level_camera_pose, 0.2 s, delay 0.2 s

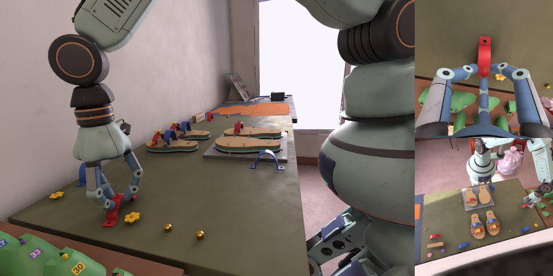R -200 217 361, 0 100 0, 81 0 -59, 24, tips 0 -21 146, 18 11 146, -16 10 145. Base. Camera 254, -2 29 96, 100 8 0
R450554340500600500581500441024t500500500i500500500m500500500 B500500500

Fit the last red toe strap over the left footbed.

R450554340500600500581500441019t500501499i498498499m502499499
